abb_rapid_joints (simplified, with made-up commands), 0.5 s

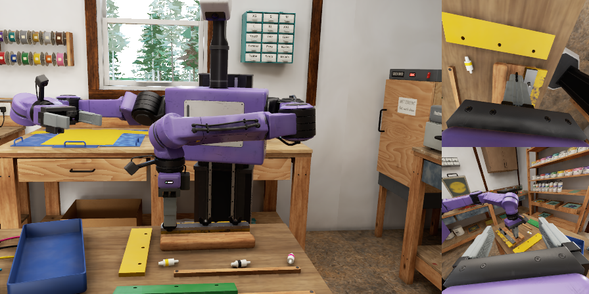R joints 136 93 49 110 154 64 -101, 481 -267 274, 32 95 -7, 95 -31 5, 94. L joints 93 9 85 72 61 105 -45, 538 -21 56, 0 0 -100, -96 -27 0, 3. Torso joints 651. Camera 1383 243 413, -97 -17 -20, -17 98 2
T_ROB_R: MoveAbsJ [135.8,92.9,49.1,109.8,153.6,64.0,-100.7], v10, fine, tool0;
T_ROB_R: g_MoveTo 94.0;
T_ROB_L: MoveAbsJ [93.2,9.2,85.4,72.5,61.0,105.4,-44.9], v10, fine, tool0;
T_ROB_L: g_MoveTo 3.2;
Set_torso [650.5];

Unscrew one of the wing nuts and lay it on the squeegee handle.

T_ROB_L: MoveAbsJ [91.5,9.1,85.0,72.3,60.4,103.9,-42.6], v30, fine, tool0;
T_ROB_L: g_MoveTo 0.0;
